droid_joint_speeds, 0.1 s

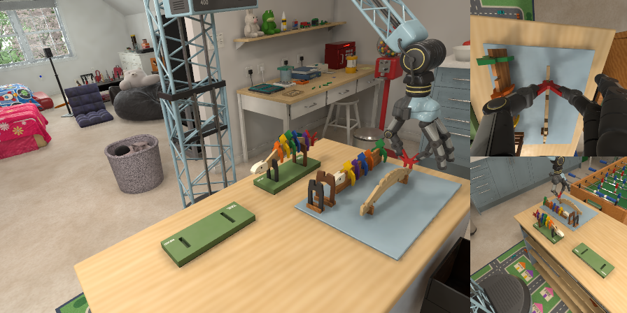R joints -17 92 -25 47 36 44 -8, 913 105 108, 4 0 -100, 100 -1 4, 34, tips 0 -29 175, 30 95 176, 0 28 177, -30 95 176. Torso joints 926. Camera 1201 -792 542, -71 55 -44, 65 75 -10

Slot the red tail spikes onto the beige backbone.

[0.01, 0.09, 0.00, -0.09, -0.01, 0.00, 0.04, 0.88, 0.000, 0.000, 0.000, 0.000, 0.000, 0.000, 0.000, 0.000, 0.000, 0.000, 0.000, 0.000, 0.001]
